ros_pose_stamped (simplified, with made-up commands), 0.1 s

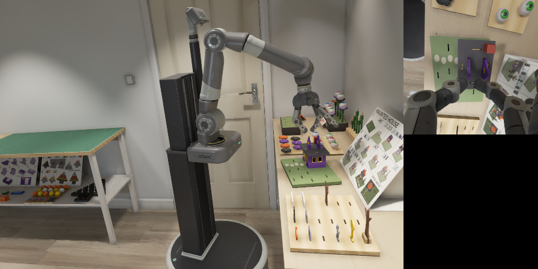R 516 79 196, 9 4 -100, 92 37 10, 11, tips 0 -18 175, 30 113 167, 0 16 178, -30 112 167. Base. Camera 685 -1289 649, -45 84 -31, 89 43 -12
pose: {position: {x: 0.5157, y: 0.0789, z: 0.1961}, orientation: {x: 0.559, y: 0.828, z: 0.040, w: 0.026}}
gripper: {position: 0.0108}
thumb: {thumb_x: 0.0000, thumb_y: -0.0181, thumb_z: 0.1755}
index: {index_x: 0.0303, index_y: 0.1125, index_z: 0.1667}
middle: {middle_x: 0.0000, middle_y: 0.0160, middle_z: 0.1780}
ring: {ring_x: -0.0303, ring_y: 0.1121, ring_z: 0.1673}
base: {forward: 0.0000, left: 0.0000, turn_left: 0.000}

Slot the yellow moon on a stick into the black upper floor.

pose: {position: {x: 0.5159, y: 0.0793, z: 0.2001}, orientation: {x: 0.559, y: 0.828, z: 0.039, w: 0.025}}
gripper: {position: 0.0120}
thumb: {thumb_x: 0.0000, thumb_y: -0.0186, thumb_z: 0.1754}
index: {index_x: 0.0303, index_y: 0.1235, index_z: 0.1577}
middle: {middle_x: 0.0000, middle_y: 0.0162, middle_z: 0.1779}
ring: {ring_x: -0.0303, ring_y: 0.1221, ring_z: 0.1593}
